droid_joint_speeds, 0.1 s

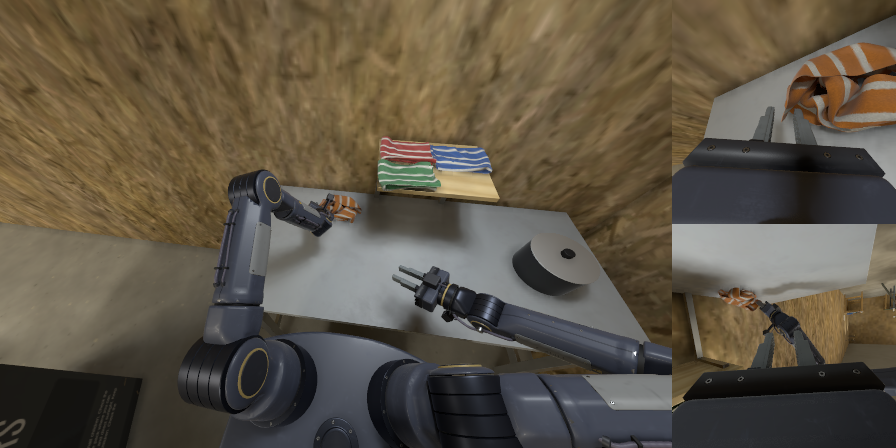R joints 80 52 51 138 66 17 -172, 362 -137 175, 50 80 -34, -85 53 0, 28. L joints 0 71 2 83 -147 43 -74, 699 175 54, 83 18 -53, -13 -86 -49, 27. Torso joints 584. Base. Head 8 52. Camera 47 9 790, 61 9 -79, 14 -99 0

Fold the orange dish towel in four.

[0.00, 0.00, 0.00, 0.00, 0.00, 0.00, 0.00, 0.75, 0.02, 0.06, -0.02, -0.11, 0.00, -0.06, -0.02, 0.75, 0.000, 0.000, 0.000, 0.00, 0.00, 0.00]
